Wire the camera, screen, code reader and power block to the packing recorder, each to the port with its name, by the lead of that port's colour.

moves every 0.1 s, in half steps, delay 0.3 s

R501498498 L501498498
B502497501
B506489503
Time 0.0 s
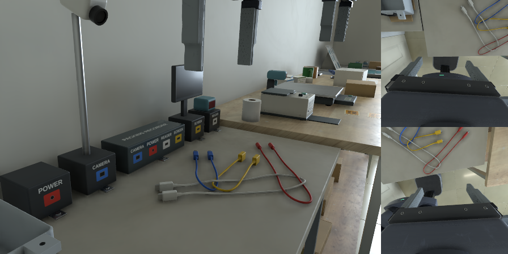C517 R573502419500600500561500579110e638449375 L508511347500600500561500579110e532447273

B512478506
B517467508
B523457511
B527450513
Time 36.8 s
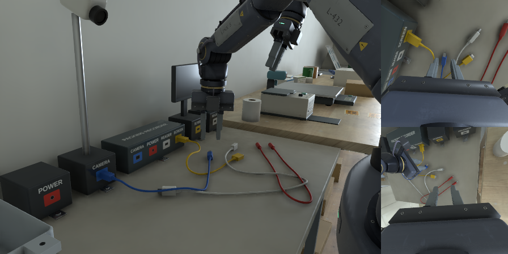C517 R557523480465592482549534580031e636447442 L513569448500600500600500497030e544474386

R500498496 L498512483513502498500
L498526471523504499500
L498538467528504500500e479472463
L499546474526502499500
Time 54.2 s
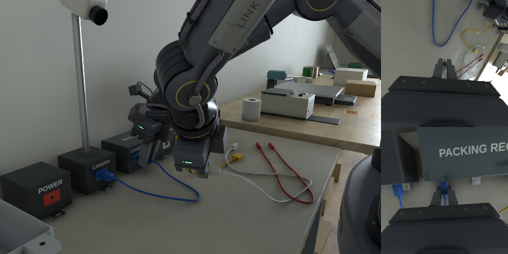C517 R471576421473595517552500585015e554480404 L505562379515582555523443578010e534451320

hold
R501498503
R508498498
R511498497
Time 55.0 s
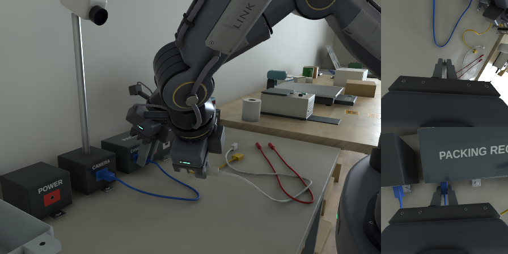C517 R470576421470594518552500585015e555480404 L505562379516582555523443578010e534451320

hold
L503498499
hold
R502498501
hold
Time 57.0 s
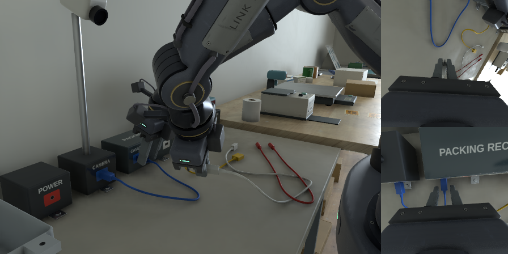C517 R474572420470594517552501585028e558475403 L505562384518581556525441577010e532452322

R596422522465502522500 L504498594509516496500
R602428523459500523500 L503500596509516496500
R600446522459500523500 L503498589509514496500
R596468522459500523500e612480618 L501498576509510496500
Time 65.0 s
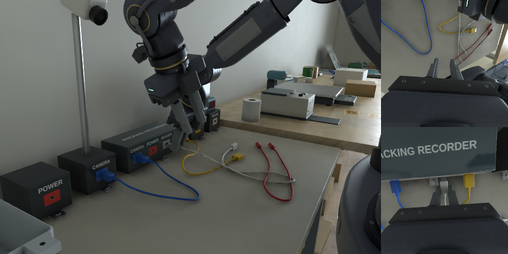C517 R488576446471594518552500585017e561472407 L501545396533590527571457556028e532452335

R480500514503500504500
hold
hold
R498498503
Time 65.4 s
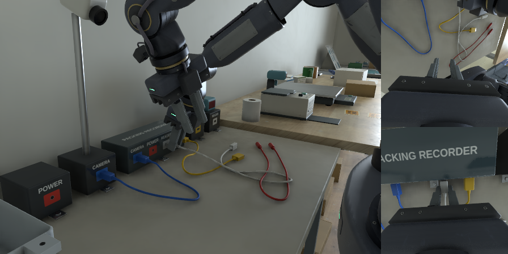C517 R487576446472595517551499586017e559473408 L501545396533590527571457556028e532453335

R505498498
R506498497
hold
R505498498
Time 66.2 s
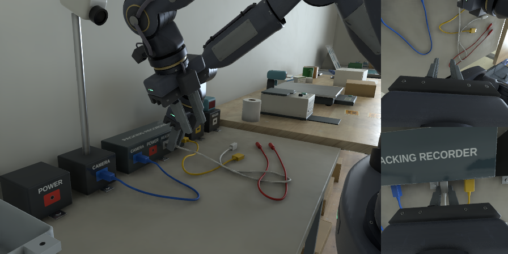C517 R486576447471594518552500586017e560473408 L501545396533590526571457556028e532452335

hold
hold
hold
R503498499
R509488496
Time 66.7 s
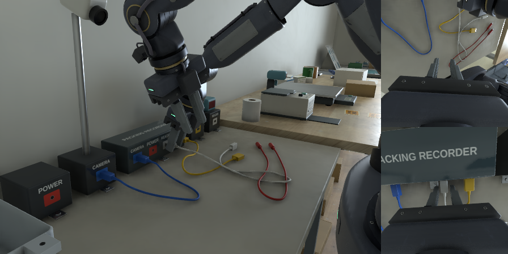C517 R487576446471594518552500586030e560472408 L501545396533590527571457556028e532452335

R517474494 L503498502
R532452495 L510498515502508505500
R548438504497500501500 L519500536501516510500
R566428526493500501500 L533502564502530517500
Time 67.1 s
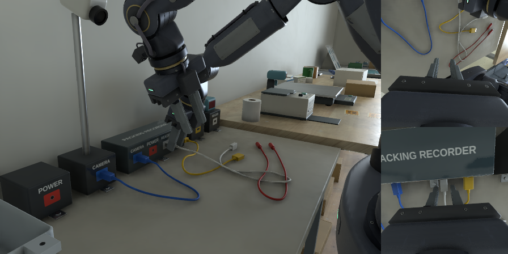C517 R489573446471594518552499586030e562470407 L501545396533590526571457556028e532452335

R579430547490500501500 L544504589503540523500e513504558
R584432559489500503500 L550504606504548525500
R588432563489500503500 L553506614503552527500
R588432563488498500500 L554512613501554526500
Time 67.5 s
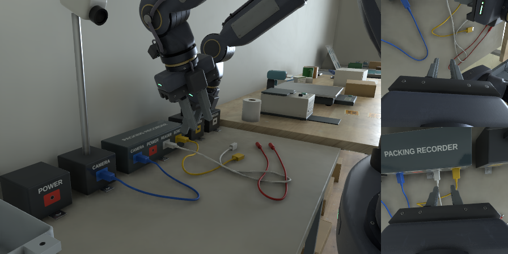C517 R501560450470594514552503586030e574458412 L506546408528593522584465540028e534453342

R588432563488498500500 L553520610500552525500
R587434565488500500500e583474544 L551534605496550523500
R589434566487500502503e581480539 L551548605497550521500
R589444566488500500500 L547556600496550519500
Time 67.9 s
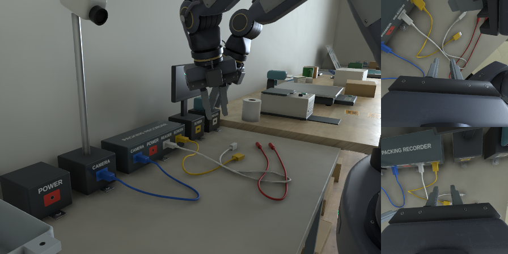C517 R516548462469595507551510586030e589450422 L516548429519597515597479509028e536455355

R591452567488500500500 L545558599495550518500
R592462568487500502500 L542556593494546515500
R596468570487500502500 L540552584495542513500
R599470572487500502500 L531540563496532511500
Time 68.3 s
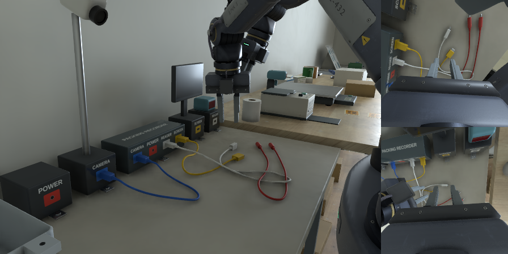C517 R537534478467595498551519584032e610445433 L527559453507600505595495469028e542470381

R596470570487498502500 L521524540496522507500
R593470566488498500500 L510512519
R584474559490500501500
R562480544493500501500
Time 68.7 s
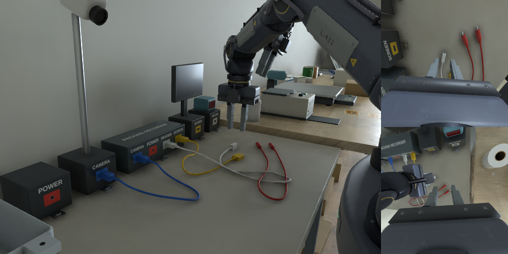C517 R555529491466593490550527582033e619445438 L533568467500600500586500449028e547482393

R543486529495500502500 L500496496502500501500
R521494512
hold
hold
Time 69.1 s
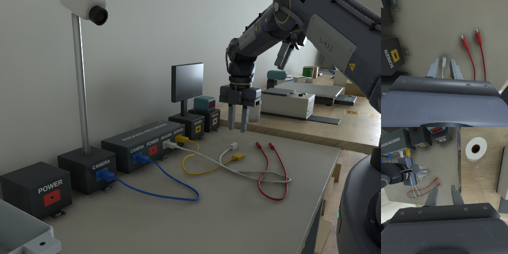C517 R571524503465592483549534580033e620447443 L534569469500600500584500446028e548485395

R499498497
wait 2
L497498496
R498496495
L498498495
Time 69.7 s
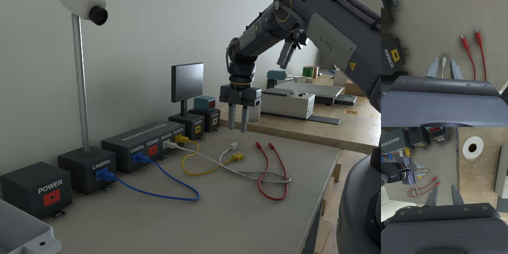C517 R572524504464592483549534580033e620447444 L534569469500600500584501446028e548485395

R499498497
hold
hold
L500514496500504500500
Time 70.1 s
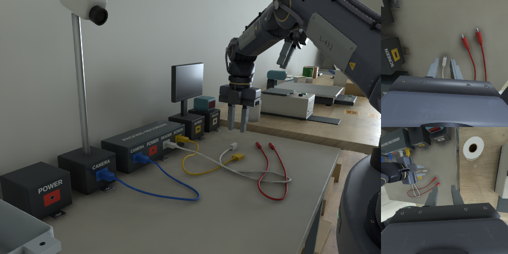C517 R572524504464592483549534580033e620447443 L534569468500600500584500446028e548485395

L501530494500506500500
L501546494500508500500
L500550496500508500500
L500542496
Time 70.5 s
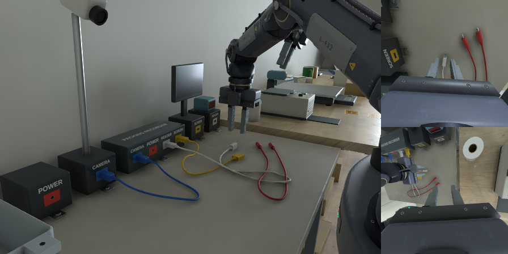C517 R572524504464592483549534580033e619447444 L534572468500600500583500444028e548486395

L500530496
L499512497
hold
L501498498
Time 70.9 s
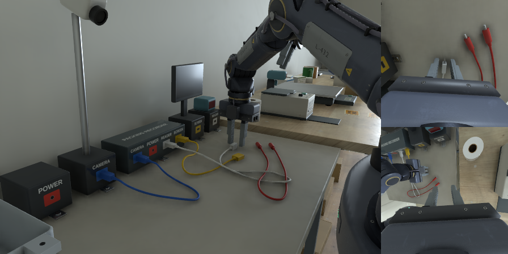C517 R572524504464592483549534580033e619447444 L534580468500600500581500441028e547489397

L502498497501500498472
hold
hold
hold
hold
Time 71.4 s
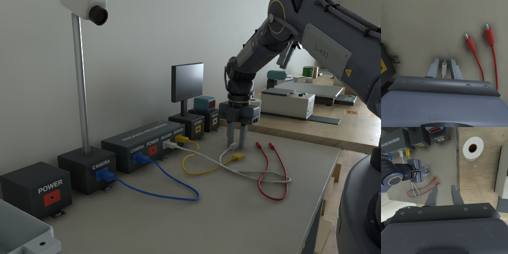C517 R572524504464592483549534580033e619447444 L534581467500600500581500441026e546490397

hold
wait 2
R494502483498510495500 L501484498
R482510467495522488503e495494481 L499466497500498500500
R465520444495540481500e496490470 L493442487501488498500
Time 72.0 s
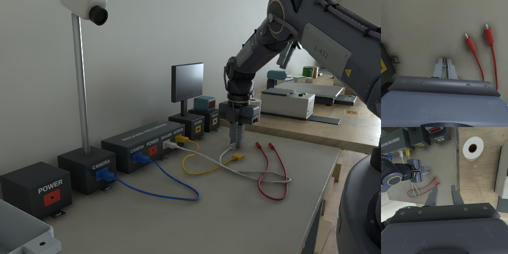C517 R572524504464592483549534580033e619447444 L534581467500600500581500441010e546490397

R453528425494558474504 L482426474499474493500
R445532414495568472500 L470422456500456484500
R443536410496572470500 L461424443498440478500e469446448
R443538413500572472500 L454428435497430477500
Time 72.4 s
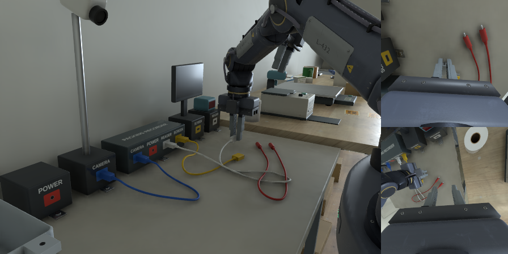C517 R565528494472595487572529562037e620445438 L532571465502600500586498449010e546484393

R449540416502570476500e429498439 L453432432495426476500
R452546422504564481500e419506432 L450442421498424476500
R457550430506556485500e415514434 L451454413502426476500
R462556437508552486500 L450472401511426476500
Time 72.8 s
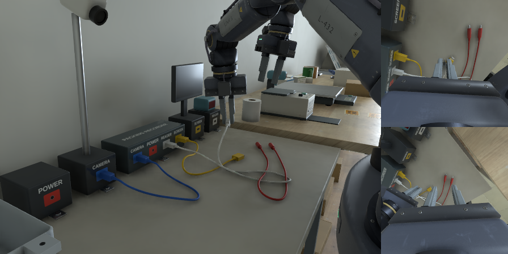C517 R554536477488599497598513518037e610444427 L523556453517598504598483494010e539473381

R465556444507548488500 L450488394518430480500
R465558444508548491500 L449498386522430478500
R465558444508546491500 L450500385522430473500
R465556444509546492500 L454502389522436469500
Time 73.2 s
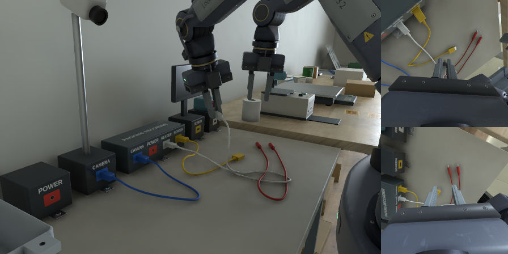C517 R545548464499600504598502481037e593447414 L512550434527594522584466542010e533460360

R464556445511546492500 L458502399520442468500
R467556449513544493500 L468500422515458474500
R470552451511540492500 L478500449511472481500
R478538465509530496500 L492500477505486491500
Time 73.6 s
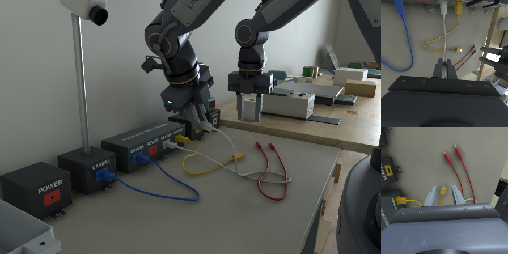C517 R538558454507599509588498453037e581454403 L503551414528584547553446565010e529455341

R488524477505520498500 L499498493
R495512488503510499500
L503498502500502500500
hold
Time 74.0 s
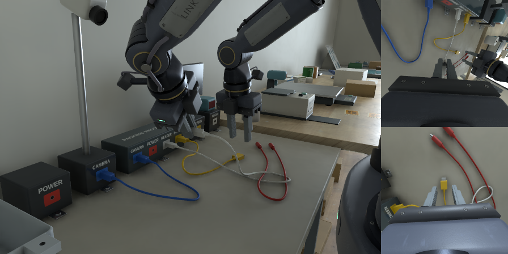C517 R532568445514598515573499432037e570465391 L499551404528577558534436569010e527455330

hold
hold
hold
R503498502 L504500500
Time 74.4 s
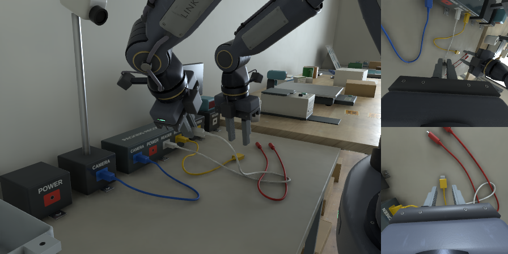C517 R532569444515598515572499430037e568467389 L499551404528577557534436569010e527455330

R505500503 L505500503
R505500503
hold
R502498501 L503498499
hold
R500506500
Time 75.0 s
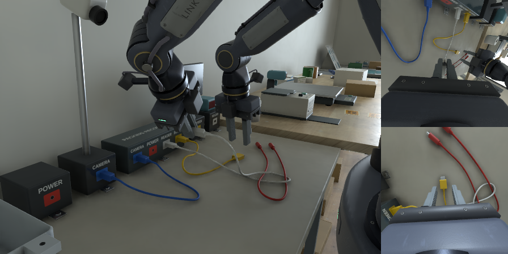C517 R532569444515598515572499430037e568467389 L499551405528577557534436569010e527455330

R498520499501502503500
R496536500
R497548501
R499548502
R503536504
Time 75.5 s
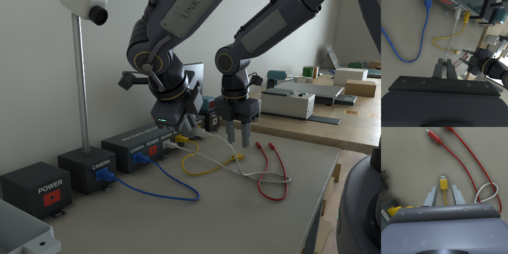C517 R531572444514598515571500430037e567468389 L499551405528577557534436569010e527455330

R505522503
hold
hold
hold
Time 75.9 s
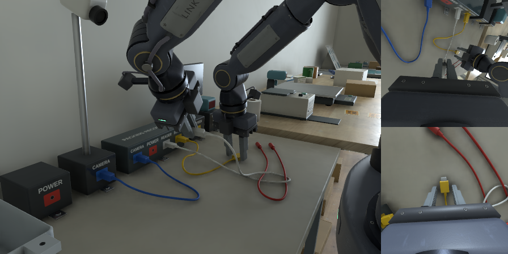C517 R531581445514598515571500430037e563473391 L499551405528577557534436569010e527455330

R503498499500500500463
hold
hold
R502500501
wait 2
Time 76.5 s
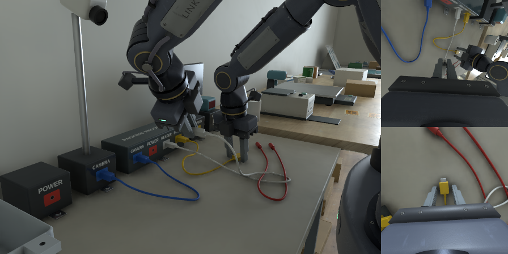C517 R531582445515598515571500430033e562473391 L499551405528577557534436569010e527455330

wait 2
R502486501
R501472503499498502500
R498460508497488501500
R497458517497474501500
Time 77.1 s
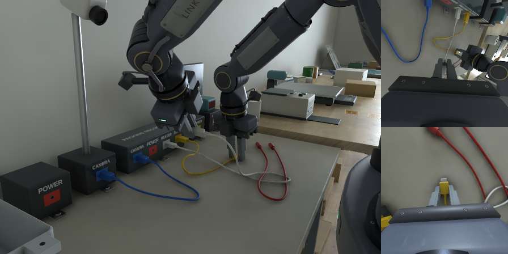C517 R531582445515598515571500430021e563473391 L499551405528577557534436569010e527455330

R491466529495456502500e515474534
R487476539492440502500e512474553
R486486545492432502500
R484492548494428503500
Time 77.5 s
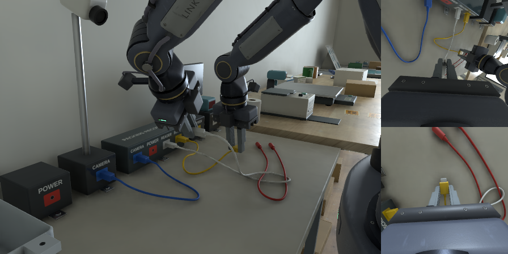C517 R530574447512598515579500439021e567467395 L499551405528577557534436569010e527455330

R483494550495424504500
R484494548497424505500
R482494548500426504500
R482496547502426505500
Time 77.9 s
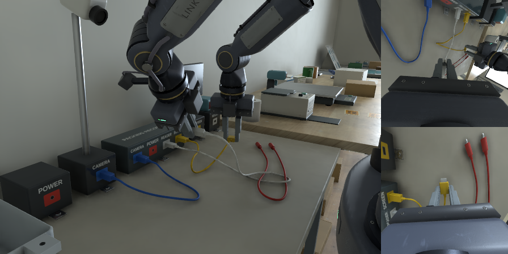C517 R527571457504599513599499484021e569462409 L499551405528577557534436569010e527455330

R482502547503424504500
R484510548504424505500
R482514547506428506500
R482514545508432507500
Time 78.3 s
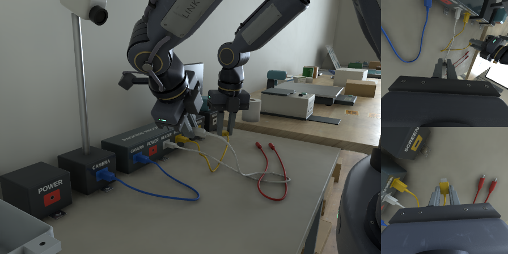C517 R523571467493599512593502538021e573460425 L499551405528577557534436569010e527455330

R477510540507446504500
R476508535505462503500
R478504522503480502500
R484500512502492501500
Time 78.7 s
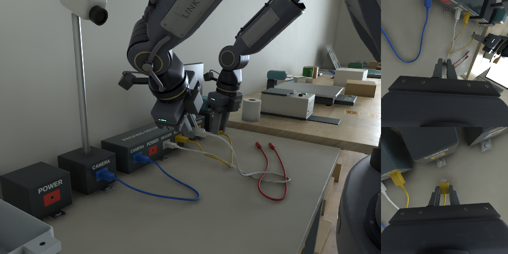C517 R519574476484598511563502578021e575463438 L499551405528577557534436569010e527455330

R493498505
hold
hold
hold
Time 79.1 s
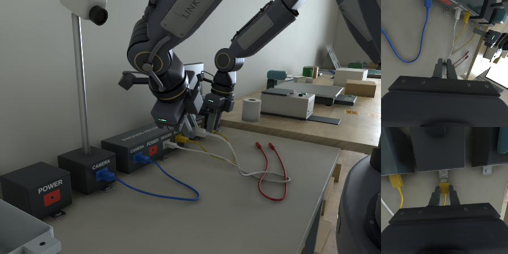C517 R514575481482598511552500585021e574466442 L499551405528577557534436569010e527455330

hold
R501498498
R499498497
hold
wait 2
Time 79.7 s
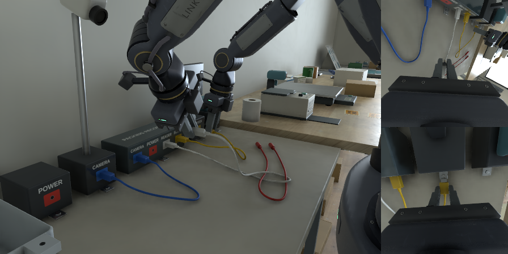C517 R514575481482598511552500585021e574466441 L499551405528577557534436569010e527455330

R495498504
R489496508
R485498510501498498500
R485498510
R482498511
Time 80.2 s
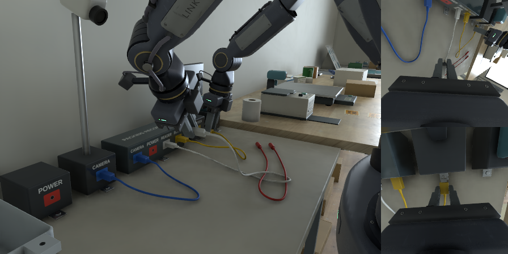C517 R513574482482598511552500585021e573466442 L499551405528577557534436569010e527455330

R482498511
R482498511
R481498513
hold
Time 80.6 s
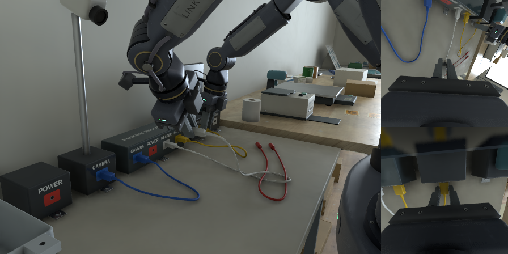C517 R510574484484598510552500586021e571469443 L500551405528577557534436569010e527455330

hold
R498498503
R505498498
R506498497
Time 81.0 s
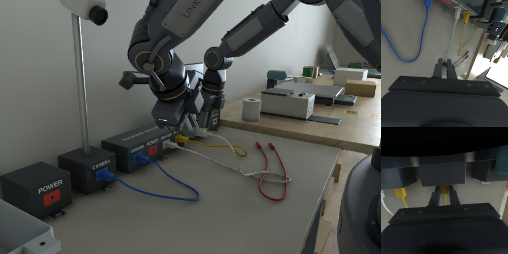C517 R509574484484598510552500586021e570470443 L500551405528577557534436569010e527455330

R507498495
hold
hold
R503498499500500500500
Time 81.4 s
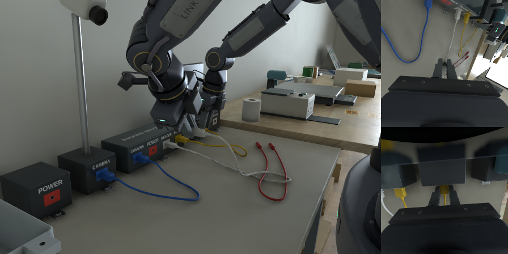C517 R509575484482598511552500586021e571469443 L499551405528577557534436569010e527455330

hold
hold
hold
R503498499
hold
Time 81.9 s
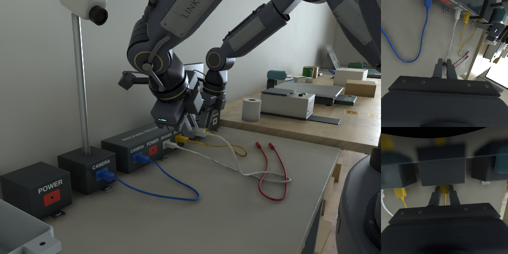C517 R509575484482598511552500586021e571469443 L499551405528577557534436569010e527455330

hold
hold
R503498499500500500513
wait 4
R505490496 L508496509
R514478492 L519490527501502498500
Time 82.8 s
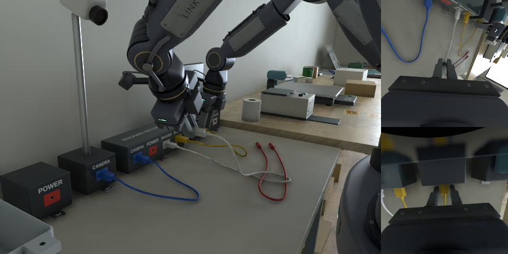C517 R509575484482598511552500586034e571469443 L499551405528577557534436569010e527455330

R528456483496502503500 L538482556504506497500
R543432476491502508500 L555476586505508498500
R560418467484502516500 L569476605505508498500
R575414460476502523500 L576482609506508497500
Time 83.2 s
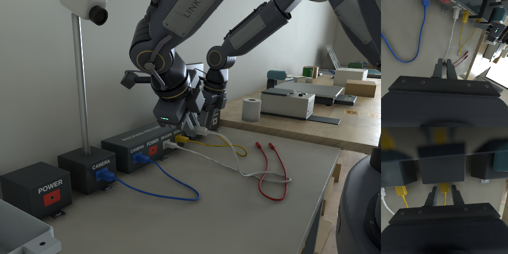C517 R511572483482598511552500586034e575465442 L502550408530576557534435568010e527455332

R585416456469504526500 L583498606506506497500
R589418452464504531500 L589516603505504498500
R596436448461504533500 L591530595505502498500
R602454445458502534500 L587536586
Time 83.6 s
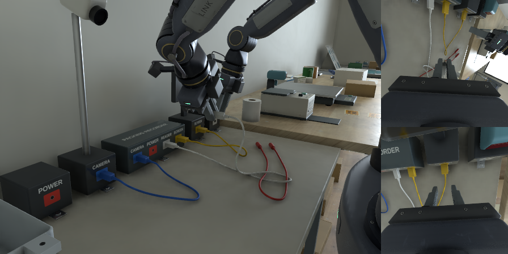C517 R524555476470595499552518583034e600452444 L516546430535574558537432563010e528457343

R597476442458502534500 L573534571504500497500
R582494440462502531500 L552524550
R548514444470502525500 L529514526
R507532451480500514500 L511504509
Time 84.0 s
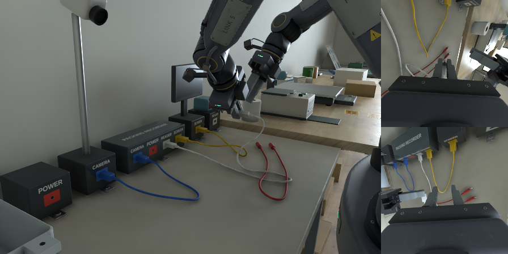C517 R544543465448582475546551572034e627447444 L534552450536572559538430561010e529461357

R480538461490500506500 Le504500505
R475532475496500503500
R484518484
hold
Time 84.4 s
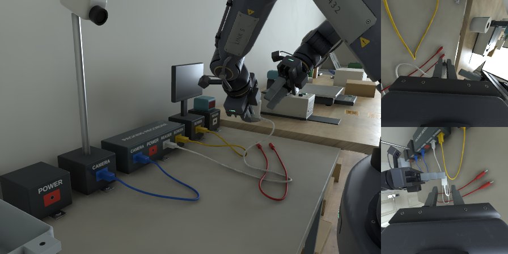C517 R551548455437567461537570561034e627449447 L540555455537571560537429561010e529463361

hold
R501498498
hold
hold
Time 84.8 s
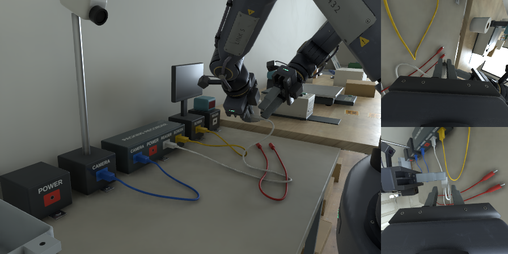C517 R548551453436566461537571560034e624449449 L540555455537571560537429561010e529463361

hold
L498498495
hold
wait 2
R491508492
